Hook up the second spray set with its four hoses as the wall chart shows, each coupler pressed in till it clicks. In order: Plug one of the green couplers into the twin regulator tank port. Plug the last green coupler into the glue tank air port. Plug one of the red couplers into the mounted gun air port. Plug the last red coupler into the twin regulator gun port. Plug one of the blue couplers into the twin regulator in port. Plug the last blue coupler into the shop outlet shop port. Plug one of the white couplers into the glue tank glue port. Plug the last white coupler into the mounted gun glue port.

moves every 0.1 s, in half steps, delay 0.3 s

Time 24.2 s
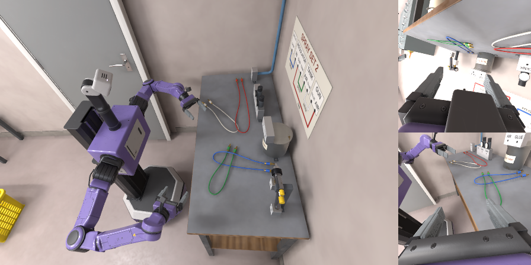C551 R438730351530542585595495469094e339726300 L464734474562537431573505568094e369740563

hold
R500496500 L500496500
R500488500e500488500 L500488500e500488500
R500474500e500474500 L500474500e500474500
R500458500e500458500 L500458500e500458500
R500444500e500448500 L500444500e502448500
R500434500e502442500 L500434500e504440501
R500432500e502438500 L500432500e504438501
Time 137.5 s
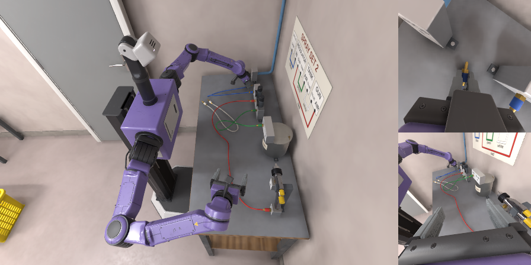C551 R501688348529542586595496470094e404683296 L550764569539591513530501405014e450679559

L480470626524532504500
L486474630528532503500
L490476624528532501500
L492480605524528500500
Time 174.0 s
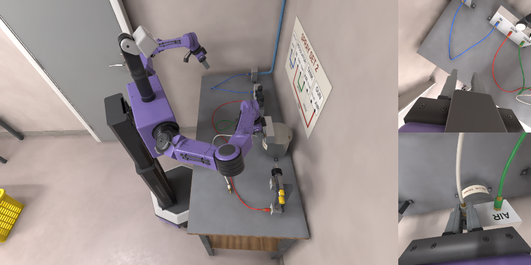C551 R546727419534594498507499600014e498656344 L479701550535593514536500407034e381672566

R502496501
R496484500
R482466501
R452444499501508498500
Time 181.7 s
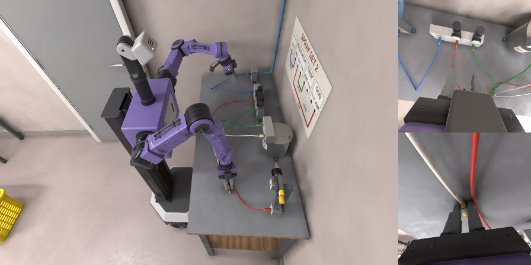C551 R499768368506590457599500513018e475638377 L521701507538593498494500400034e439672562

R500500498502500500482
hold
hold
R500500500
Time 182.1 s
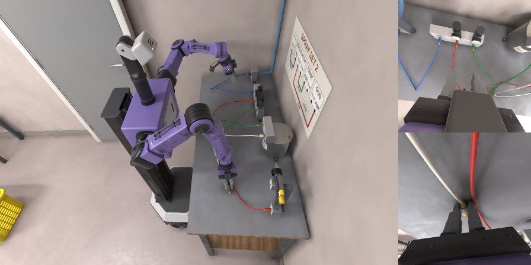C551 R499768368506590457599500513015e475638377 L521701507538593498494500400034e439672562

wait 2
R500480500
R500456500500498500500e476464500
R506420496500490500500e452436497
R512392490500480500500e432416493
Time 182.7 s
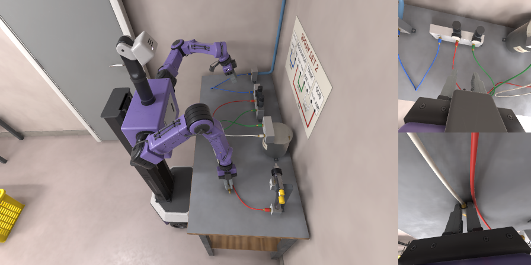C551 R499768368506591458599500513014e475638377 L521701507538593498494500400034e439672562

R526372478500464500500e416408461
R538368466500446502500e411412427
R547390457500434502500e421434405
R551418453500426502500e439462385
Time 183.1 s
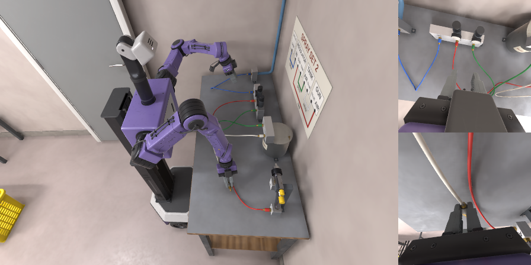C551 R500755367509591459598499519014e465625375 L521701507538593498494500400034e439671562

R553452453500422502500e457486383
R553472455500420500500e469504382
R553488455500420500500e475516388
R551494455500422500500e477526390
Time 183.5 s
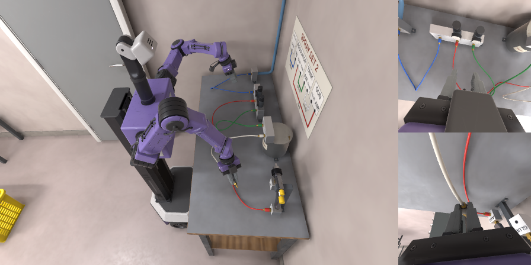C551 R507738361521591465586500552014e454617358 L521701507538593498494500400034e439672562

R551498455500422500500e475536390
R549500455500422500500e473544388
R547500459500426500500e471550394
R540500464500434500500e471552406
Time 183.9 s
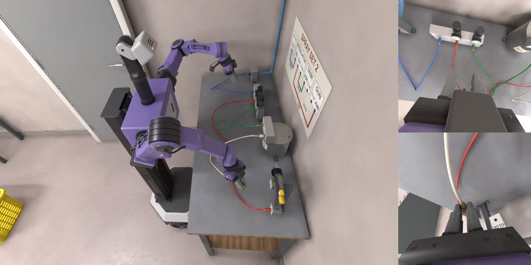C551 R516736354534591477555500583014e450620341 L521701507538593498494500400034e439672562

R532500472500448500500e477546426
R522500480500462500500e481538446
R514500488498478498500e490524468
Re494512484
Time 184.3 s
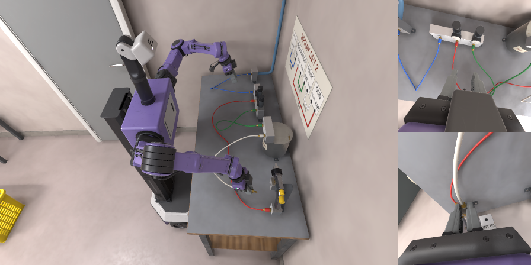C551 R522736348539591491523500597014e447626328 L521701507538593498494500400034e439672562

hold
R500498500500498500500
hold
hold
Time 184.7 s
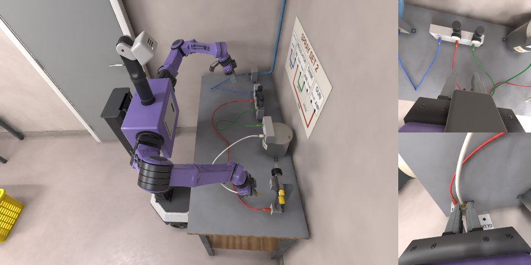C551 R525736346541591497506500600014e445631321 L521701507538593498494500400034e439672562

hold
hold
hold
R512504516
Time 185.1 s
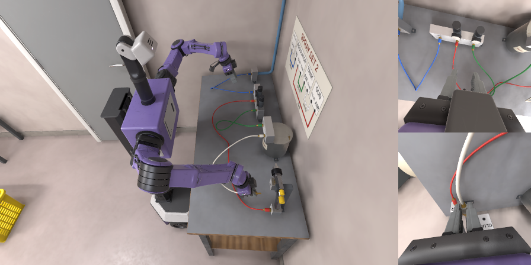C551 R525736346541591497506500600014e444632320 L521701507538593498494500400034e439672562

R524506534
R543512555500500502500
R553512567
R555510557
R550508537502500500500
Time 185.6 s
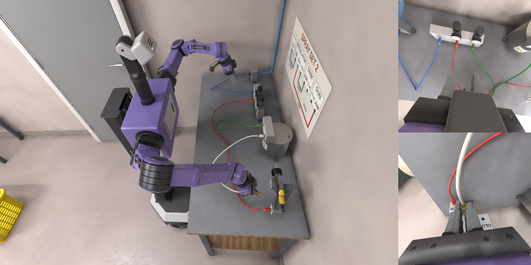C551 R527736348541591497506500600014e449631324 L521701507538593498494500400034e439672562

R540504516
R534500504
R530500500
R528498498
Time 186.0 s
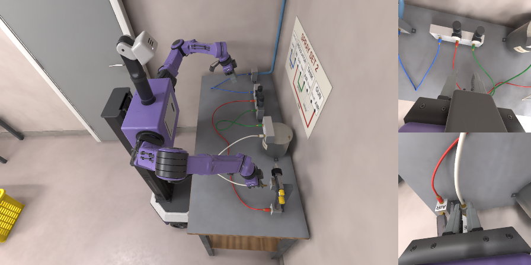C551 R536738357540592497506500600014e457633330 L521701508538593498494500400034e439672562

R520500500
hold
hold
hold
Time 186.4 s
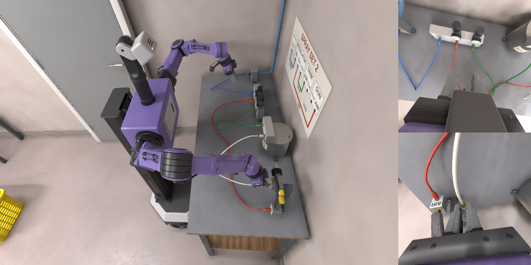C551 R540738357540592498506500600014e460635330 L520701507538593498494500400034e439672562

R510500500
R516500500
R522500500e508512496
R526500500
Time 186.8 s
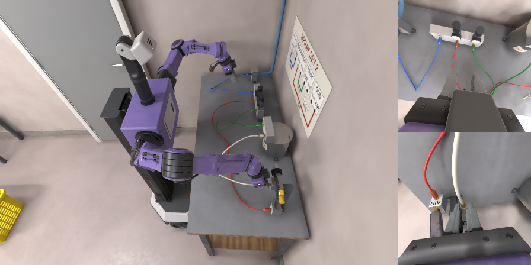C551 R541738357540592498506500600014e460635330 L520701507538593498494500400034e439672562

R528500500
R528500500
hold
hold
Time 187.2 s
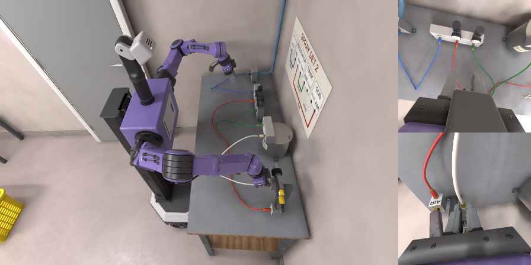C551 R542738357539592497506500600014e461637330 L520701507538593498494500400034e439672562

hold
hold
R512500500
R502500500
R496500500
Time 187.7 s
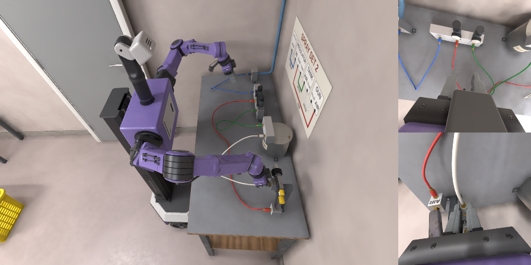C551 R542738357538592497506500600014e461637330 L520701507538592498494500400034e439672562

R494500502
R492500502
hold
hold
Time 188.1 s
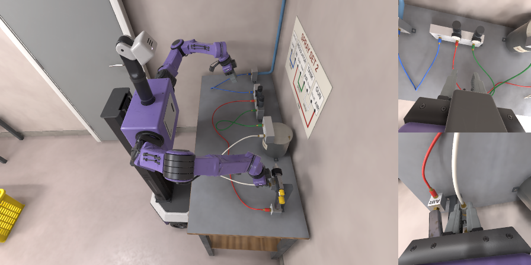C551 R542738357540592498506500600014e461636330 L521701507538593498494500400034e439672562

hold
R494498502500500500519
R496498502 L498498500
R500498500
